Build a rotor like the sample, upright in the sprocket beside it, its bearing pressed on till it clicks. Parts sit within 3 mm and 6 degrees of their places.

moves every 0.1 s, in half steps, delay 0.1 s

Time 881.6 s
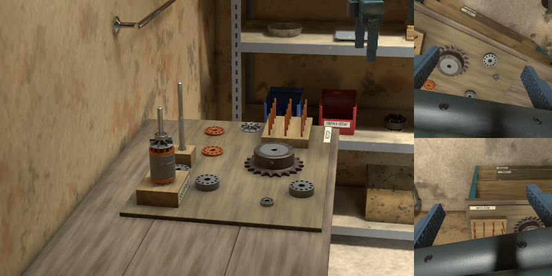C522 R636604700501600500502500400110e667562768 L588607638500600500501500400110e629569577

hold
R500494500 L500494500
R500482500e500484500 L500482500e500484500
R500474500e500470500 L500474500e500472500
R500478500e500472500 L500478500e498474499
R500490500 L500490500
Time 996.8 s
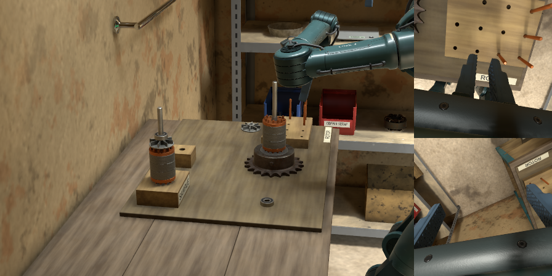C522 R617599747501600500456500410110e675557793 L564658709479598505525500597017e547612636

L508542521
L502526505
L500510500
hold
hold
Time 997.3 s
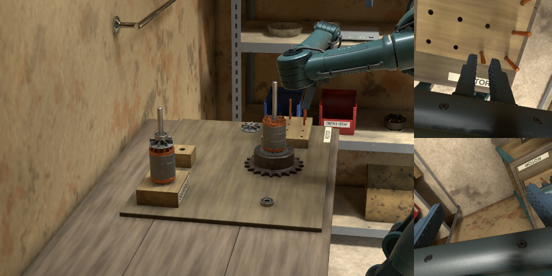C522 R617599747501600500456500410110e675557793 L566666715478597505521500598017e549617643

L500498500500500500483
hold
hold
hold
hold
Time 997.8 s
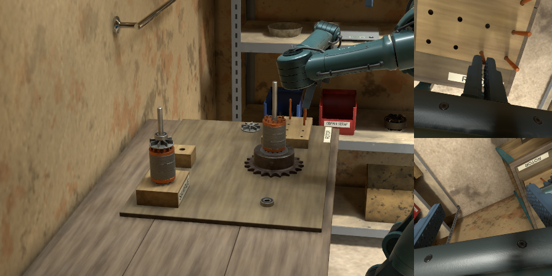C522 R617599747501600500456500410110e675557793 L566666715478597505521500598005e549617643

hold
L500494500
L500468500
L500438500
L501416498e489436504
L501406494e486402496
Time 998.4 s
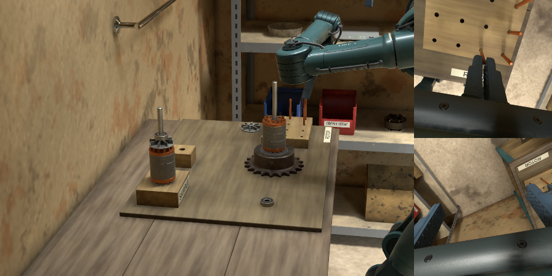C522 R617599747501600500456500410110e675557793 L566657715478597505521500598005e549613643

Re499502502 L501410474e488408477
L501422452501500498500e492422455
L503448429e491442431
L505476410
L504488401
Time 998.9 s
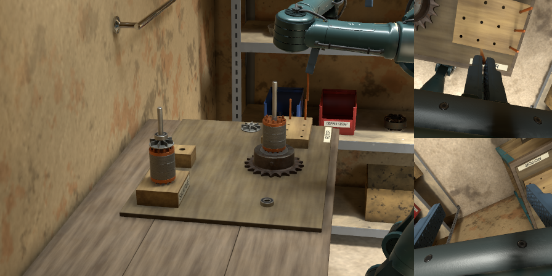C522 R617599747501600500456500410110e675558793 L567637703478597506521499598005e546591634

L502490400
L498492401
L493492403
L476492406
L457492413
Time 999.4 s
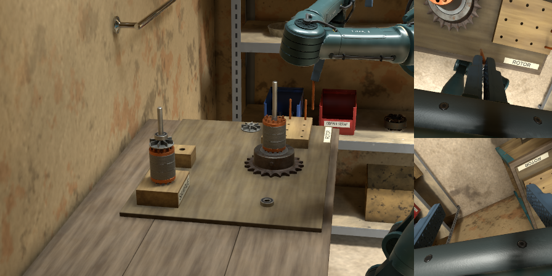C522 R617599747501600500456500410110e675557793 L565634675479597506521499598005e547591606

L437492429
L425492447
L427494468e524502456
L440496482e513498481
L465498491e505500493
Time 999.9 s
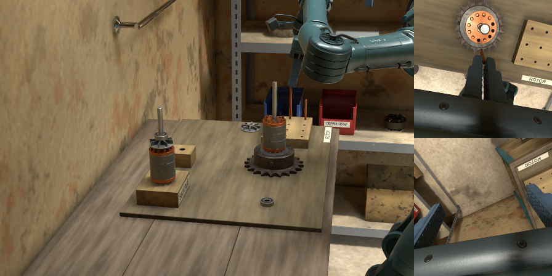C522 R617599747501600500456500410110e675557793 L548632660479598506521499598005e556593584

Le502502496
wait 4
L502500501
hold
hold
hold
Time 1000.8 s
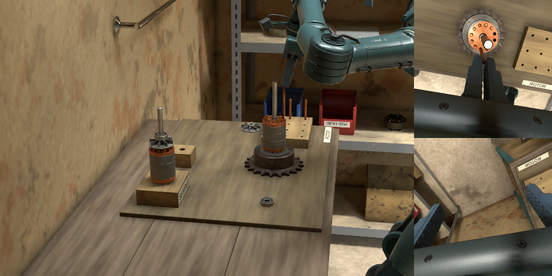C522 R617599747501600500456500410110e675557793 L545632660479598505521499598005e557594583

L500510500
L500518500
L500520500
L500518500
L500510500
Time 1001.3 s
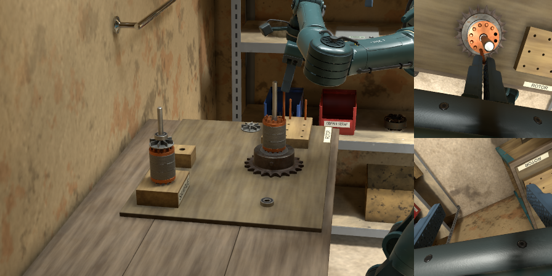C522 R617599747501600500456500410110e675557793 L545635660479598505521499598005e557595582

hold
hold
L500524500
L500548500
L500558500
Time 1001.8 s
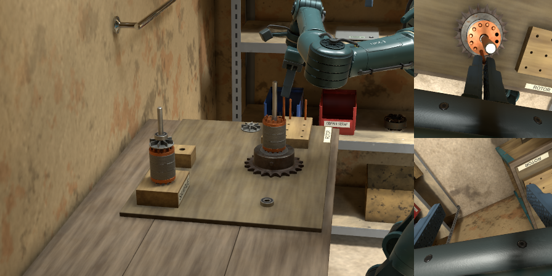C522 R617599747501600500456500410110e675557793 L545640660479598505521499598005e557596582

L500556500
L502548501
L502534501
L500518500
hold
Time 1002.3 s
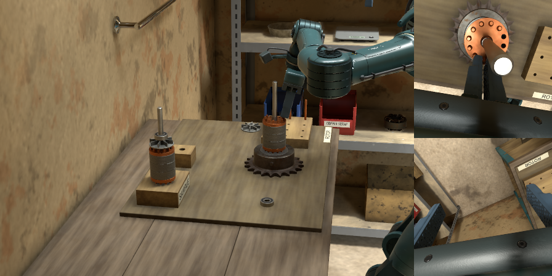C522 R617599747501600500456500410110e675557793 L545653660479598505521499598005e558601581

L500500500
hold
L500500500500500500513
hold
hold
hold
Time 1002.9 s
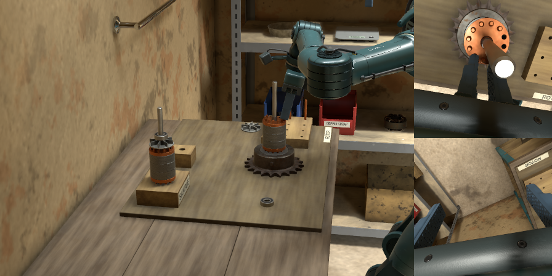C522 R617599747501600500456500410110e675557793 L545653660479598506521499598018e558601581

L503496503
L511478516500498500500
L517462531e478480536
L518472563500496500500
L516492588500494500500
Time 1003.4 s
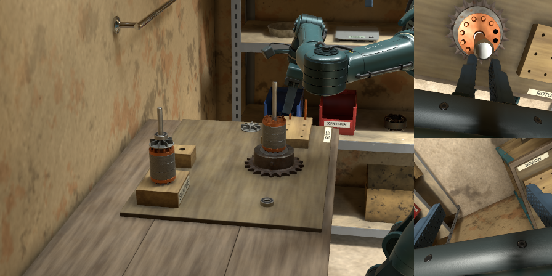C522 R617599747501600500456500410110e675557793 L547648663479598505520499598018e555599585

L515502600500492500500
L515506600500492500500
L516510599500494500500
L514514598500494500500
L514522598500492500500e495506605
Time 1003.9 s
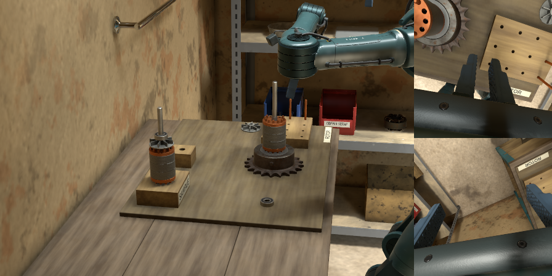C522 R617599747501600500456500410110e675557793 L552648690478598503514500599018e545600615

L514528598502492501500e503504602
L513532595502494501500e510512592
L512534593502494501500
L513536589502494501500
L512540582500494500500
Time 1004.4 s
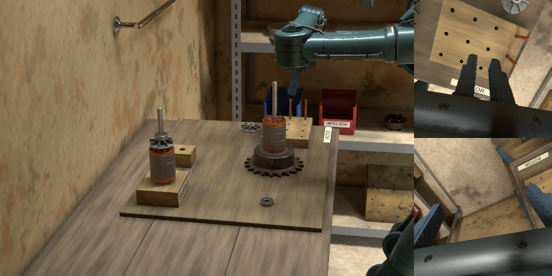C522 R617599747500600500456500410110e675557793 L556656716478598502507500600018e547603643

L507542553
L503542523
L499528506
L497508501502500501500
L498500499
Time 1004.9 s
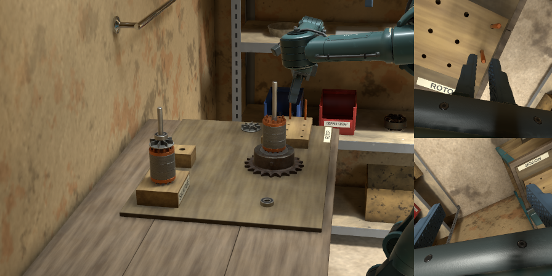C522 R617599747501600500456500410110e675557793 L558666729478598501504500600018e552608655

hold
L500500500
hold
L500500500500500500483
hold
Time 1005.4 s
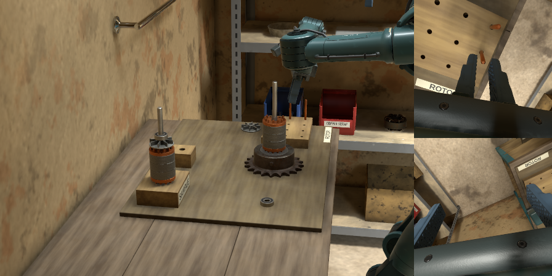C522 R617599747501600500456500410110e675557793 L558666729478598501504500600018e552608655

hold
hold
hold
hold
L500480500
L500444500
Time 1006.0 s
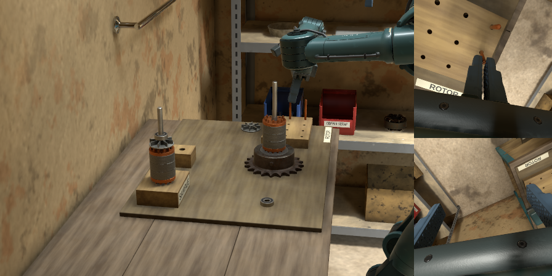C522 R617599747501600500456500410110e675557793 L558666729478598501504500600005e552608655

L500414500
L499400497
L496404479
L490420452
L483444425e479454429
